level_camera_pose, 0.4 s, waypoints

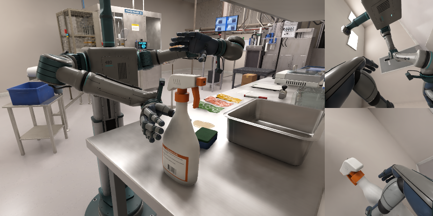R 27 176 401, 71 7 -70, -69 -15 -71, 84, tips 15 -2 122, 21 96 121, 4 97 123, -12 98 119, -28 97 101. L 81 26 641, -55 17 -82, 82 32 -48, 93, tips 15 10 122, 21 -104 119, 4 -105 123, -12 -105 120, -28 -102 98. Camera 329, 0 33 94, 100 0 0
R507544350571507430431485429084t500500500i500500500m500500500r500500500l500500500 L520507410445517418582532452093t500500500i500500500m500500500r500500500l500500500

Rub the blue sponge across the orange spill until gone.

R487541364571506430431485429084t500499500m500501500r500501500 L520506410445517418582532452093m500499501
